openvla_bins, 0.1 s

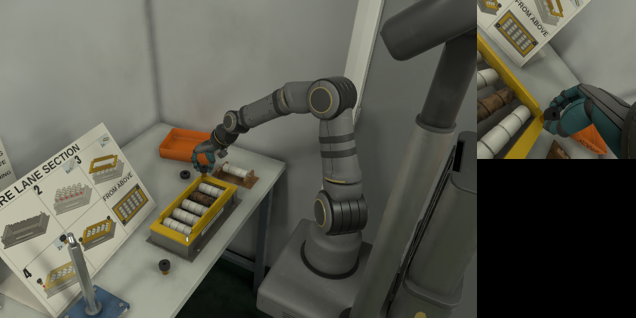R -108 29 1213, -1 81 59, -91 -25 32, 21, tips 13 23 104, 21 57 105, 6 57 105. Base. Camera 1582, 3 -81 -58

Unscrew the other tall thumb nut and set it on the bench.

128 128 128 130 97 106 21 128 128 128 128 128 128 128 128 128 128 128 128
